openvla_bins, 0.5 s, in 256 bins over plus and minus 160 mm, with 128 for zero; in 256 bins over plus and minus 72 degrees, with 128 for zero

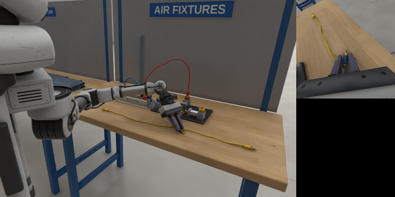R 151 141 968, 40 88 -26, -80 19 -57, 21. Camera 490, 2 -94 -35

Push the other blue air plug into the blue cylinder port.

126 135 129 128 128 128 48
